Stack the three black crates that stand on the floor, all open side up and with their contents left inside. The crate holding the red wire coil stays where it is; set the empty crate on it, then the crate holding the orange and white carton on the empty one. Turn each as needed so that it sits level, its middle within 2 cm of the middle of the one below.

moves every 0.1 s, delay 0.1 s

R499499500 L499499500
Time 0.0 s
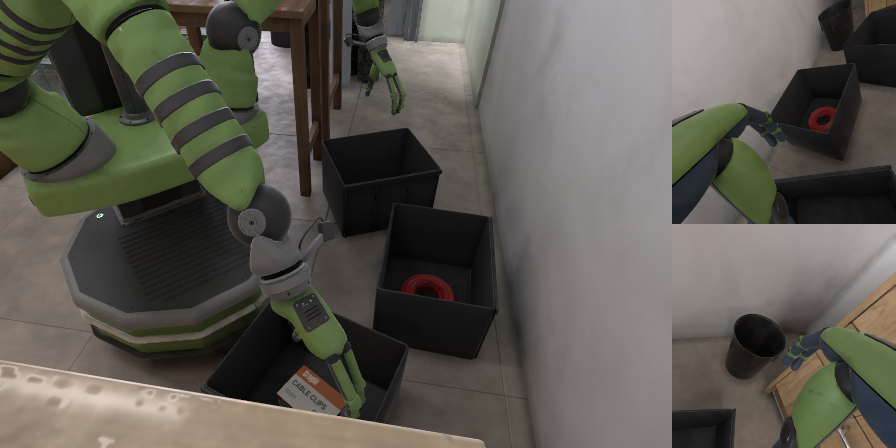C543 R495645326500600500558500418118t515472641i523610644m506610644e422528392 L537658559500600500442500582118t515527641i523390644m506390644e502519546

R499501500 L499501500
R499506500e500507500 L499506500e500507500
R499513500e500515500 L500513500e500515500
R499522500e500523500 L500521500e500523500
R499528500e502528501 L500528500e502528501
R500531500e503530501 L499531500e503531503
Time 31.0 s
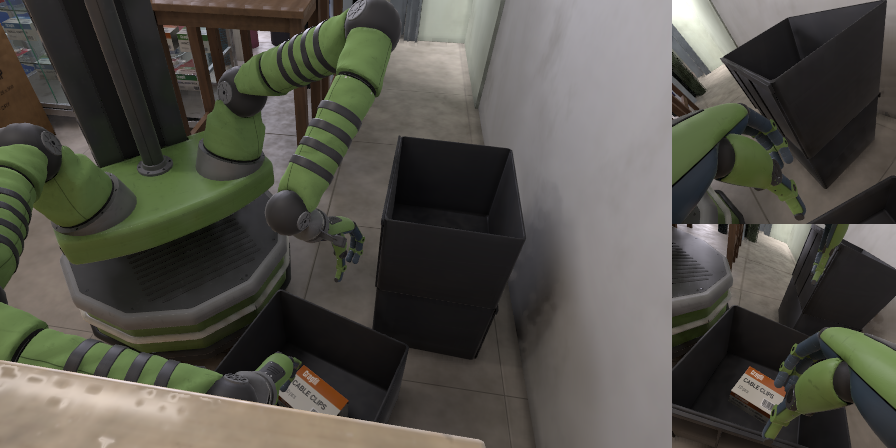C543 R469697339488599508553499585043t515512647i523570644m506570644e378620333 L505681403514599494447503415043t515488646i523429643m506430644e519574449

R497526495500496502500 L495561498498496499500e508545475
R498523497500496501500 L497553498498497499500
R499519498500497501500 L497544499
R500512499 L498530499498498500500
R500507500 L499520501
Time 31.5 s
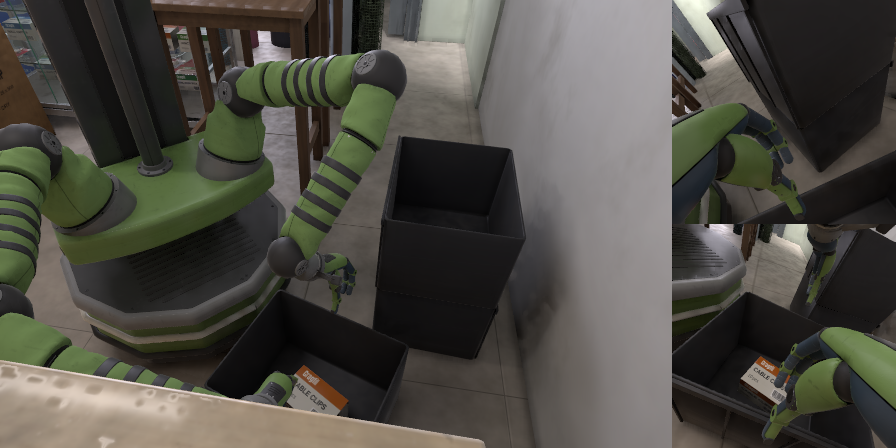C543 R468708337485599508548500588043t515512647i523570644m506570644e382626335 L503705401515599493452501412043t515488646i523429643m506430644e521590440

R500503500500499500500 L500510501
L500504501
hold
hold
hold
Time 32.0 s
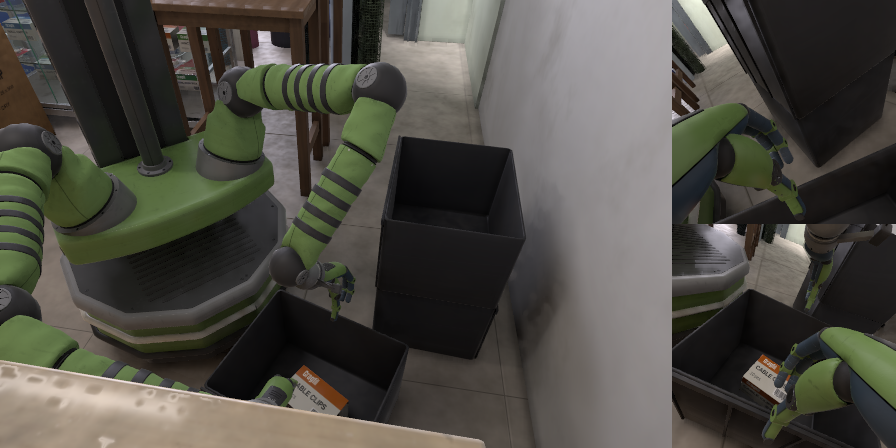C543 R468709337485598508547500588043t515512647i523570644m506570644e383627335 L503709401515598492453500412043t515488646i523429643m506430644e521592439

R500503500 L500503500
R500508500 L500508500
R501516500 L500516500
R501522500e506519504 L500522500
R500527500 L500527500
R499529500t500501500i500498500m500497500 L500529500t500497500i500502501m500503500
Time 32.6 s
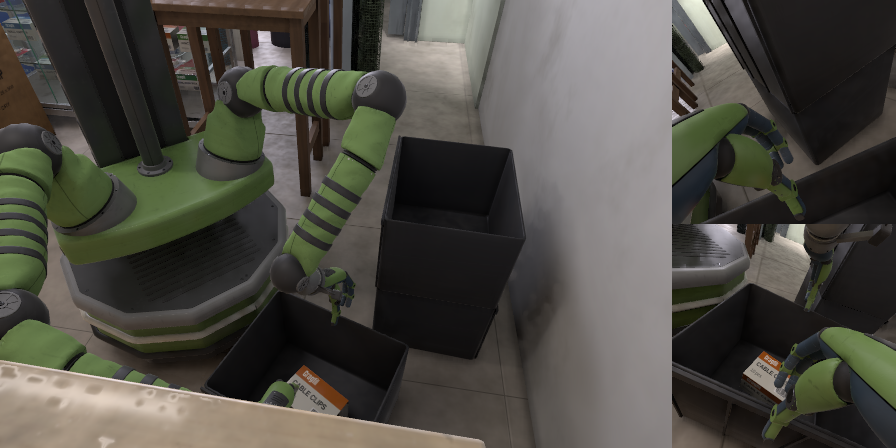C543 R469716336485598508547500588043t515512647i523570644m506570644e384632336 L503716401515599492453500412043t515488646i523429643m506430644e521597437

R500527500t500507500i500495500m500495500 L500527500t500495501i500507501m500505500e501524493
R500523500t500511500i500493500m500492500 L500522500t500492500i500511500m500508500
R500516500t500511500i500489500m500489500 L500516501t500488500i500513500m500511500
R500510500t500502500i500495500m500496500 L500511500t500489500i500506500m500511500
R500505500t501506500i499496499m500497499 Lt500495500i500505500m500506500
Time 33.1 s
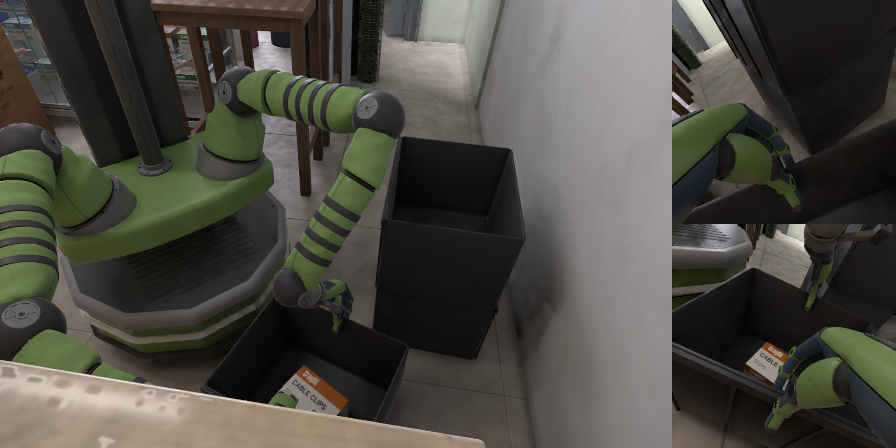C543 R469726336485598508547500588022t515522647i523559644m506559644e386637338 L503726401515598492453500412019t515477647i523443644m506442644e521605435

Rt501515500i498493497m500497498 L500502501i500502499m500500499
Rt502527499i498486495m500492497 Lt500493500i499505498m500499499
Rt501523499 Lt501485500i499508497m500502498
Rt501519498i499490496 Lt501476499i498512495m500506498
Rt501518497i498488495m500495498 Lt502476498i498514494m500506497
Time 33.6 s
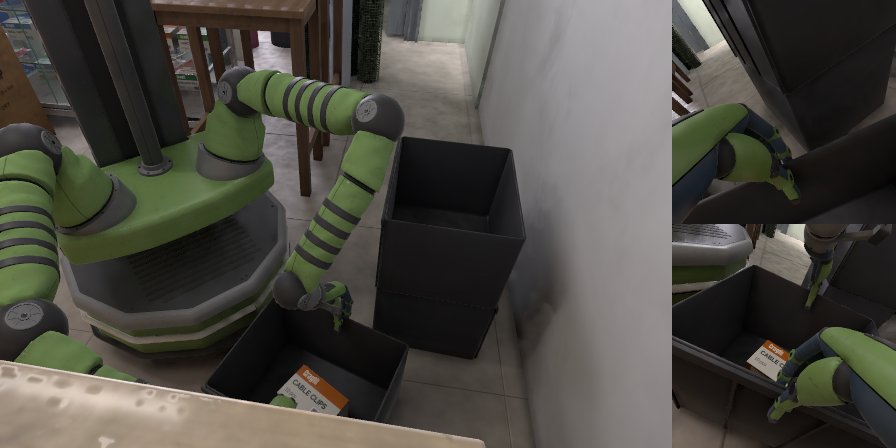C543 R468727336485599509547499588007t515533648i523555642m506556642e386638338 L503726401515598492453500412010t515470647i523446643m506445643e521605434

Lt501476497i497517493m499508497
hold
hold
hold
R500494502 L500495501
R500488502 L500489501
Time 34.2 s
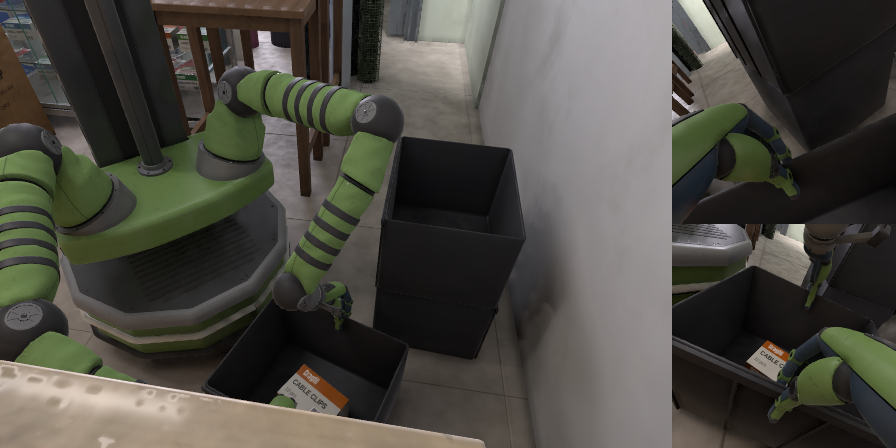C543 R468727336485599509547499588008t515532647i522555642m506556642e386638338 L503726401516598493453501412007t514468648i522446643m505445643e520605434

R501478501 L500479500
R501468499 L501467498
R501457499499501500500 L503455497e502468514
R502447500 L504444497499501500500e501462517
R502438499499502501500 L505435496499502500500
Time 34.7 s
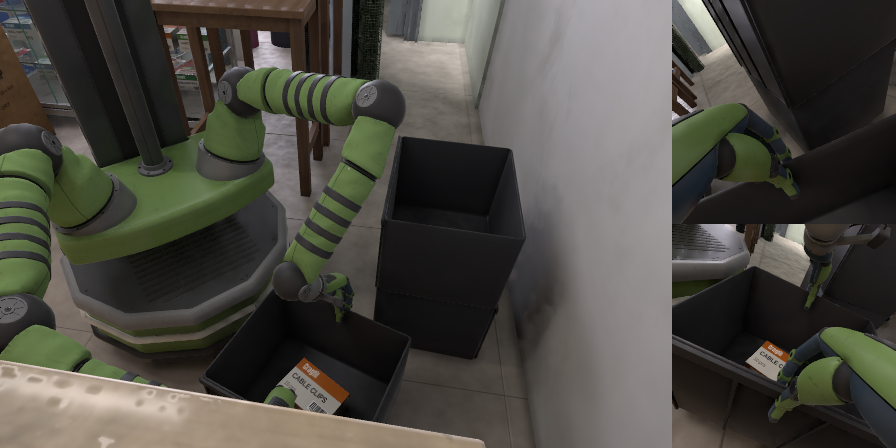C543 R469714336486599509548499588008t515533647i522556642m506556642e383630335 L504714401516598493453501412007t514467648i522446643m505445643e521596438

R503432499e494464496 L506430496499503500500
R502430499499502501500 L506429496
R502430499 L505428497499502501500
R501429499 L503427497e493455527
R501429500 L502427498e491457527
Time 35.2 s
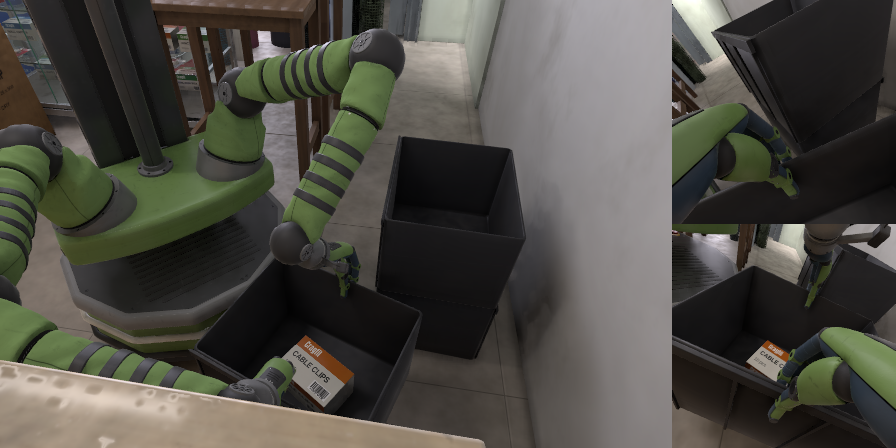C543 R470685336485599509550499587008t515533647i522556642m506556642e380614334 L506685400515599493450501413007t514467648i522445644m505445643e518575448

R500429500 L501428499
R499430501 L501428499498501500500
R499429501e500469506 L500427500
R499429501e501469508 L499427500
R500429501 L498428501
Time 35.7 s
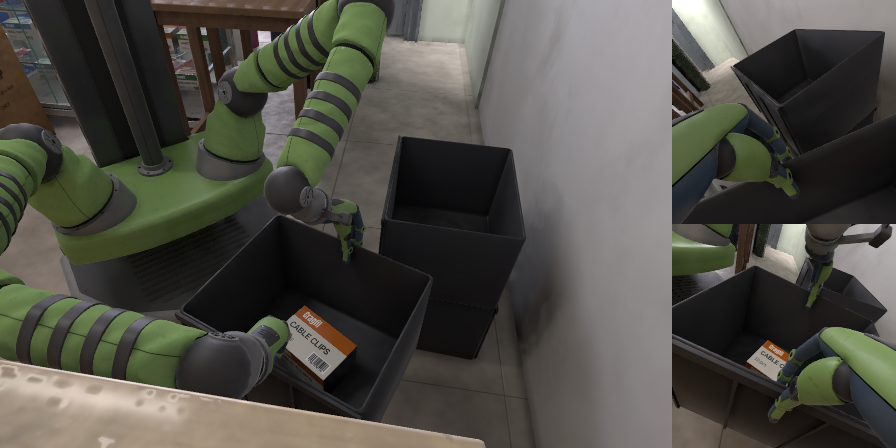C543 R470656336486599509550499587008t515533647i522556642m506556642e379599336 L507656399516598492450501413007t514467648i522445644m505445643e512557460

R500429502 L499428502
R502429504 L501428504e483472526
R503430507 L503428506e482473527
R507431511 L506429510e475470530
R509433515499501501500 L510431514e471469532
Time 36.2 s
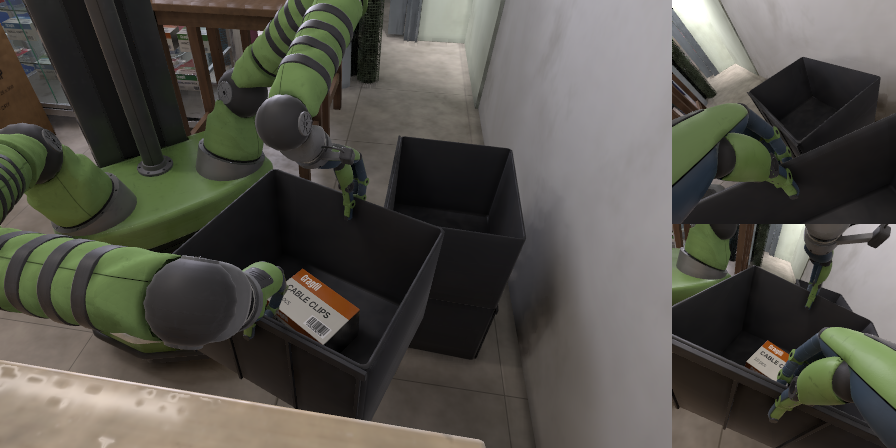C543 R470629337486598509550499587008t515533647i522556642m506556642e381588340 L507629401516598492450501413007t514467648i522445644m505445643e506547469

R512435521499503501500 L517433518499502500500e473471536
R514439527499505500500 L524437521499505500500e478477538
R517444535499507500500 L533443525499508500500e479480541
R518451541499510500500 L540449527499510500500e478482542
R519459549499513501500 L547457529499513500500
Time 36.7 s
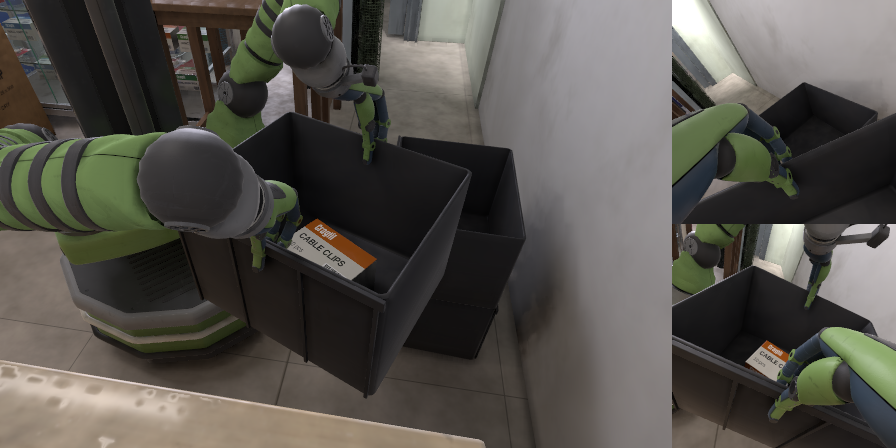C543 R477602349486598511557499582008t515533647i522555642m506556642e388575349 L519602410515599491444501417007t514467648i522445644m505445643e494534488

R519466554499515501500 L552464529499516500500
R520474559499518501500 L555472529499519500500
R520480562499519500500 L557478528499520500500
R520487563499521500500t503518498e490475514 L557484525498521500500
R520491564499521500500 L556489522498522500500
